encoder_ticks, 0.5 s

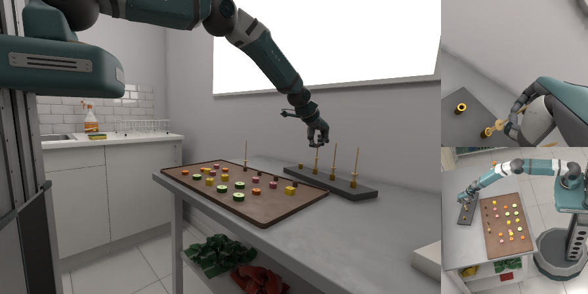R joints -3 78 51 8 0, 836 52 128, 12 1 -99, 99 4 12, 0, tips 17 37 106, 19 52 108, 6 44 68. Torso joints 845. Base. Camera 185 -549 257, 37 92 -16, 93 -37 2
2018,2935,2624,2137,2052,0,17,37,106,19,52,108,6,44,68,845,0,0,2048

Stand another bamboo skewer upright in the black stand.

2018,2963,2600,2131,2052,0,18,40,105,19,51,107,6,44,68,845,0,0,2048
